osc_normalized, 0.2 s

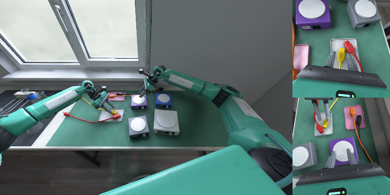R 645 -131 111, 12 56 -82, 98 -21 0, 37. L 617 88 48, -28 -50 -82, -87 49 0, 37. Base. Camera 137 -24 580, 69 -20 -70, -28 -96 0

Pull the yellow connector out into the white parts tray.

[-0.141, -0.078, 0.222, -0.007, 0.006, -0.001, 0.33, -0.037, 0.053, 0.254, 0.000, 0.000, 0.000, 0.33, 0.000, 0.000, 0.000]
